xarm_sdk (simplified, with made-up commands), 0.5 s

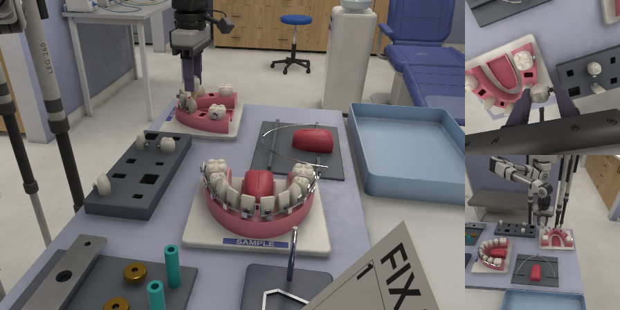R 620 186 138, 0 -1 -100, 28 -96 1, 38. Base. Camera 1114 -470 414, -44 75 -49, 86 51 1
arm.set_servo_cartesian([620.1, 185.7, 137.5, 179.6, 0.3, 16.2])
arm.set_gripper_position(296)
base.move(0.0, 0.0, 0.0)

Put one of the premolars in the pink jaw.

arm.set_servo_cartesian([617.9, 215.5, 128.6, 179.8, 0.0, 6.6])
arm.set_gripper_position(242)
